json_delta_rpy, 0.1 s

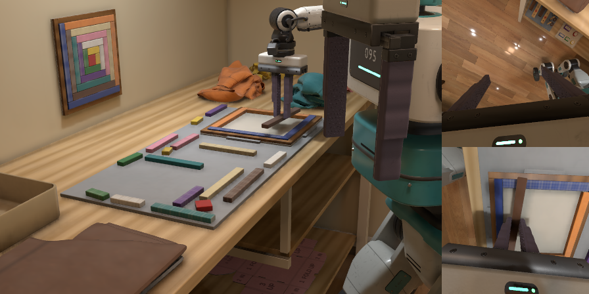R 174 -485 65, 0 0 -100, 72 -69 0, 20. L 369 450 301, 0 0 -100, 0 -100 0, 128. Base. Camera 620 998 507, -17 -93 -33, -98 19 -2

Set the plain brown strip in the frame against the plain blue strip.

{"right": {"position": {"x": -6.4, "y": -4.8, "z": -0.9}, "rotation": {"roll": 0.2, "pitch": -0.3, "yaw": 1.9}, "grip": 0.08}}
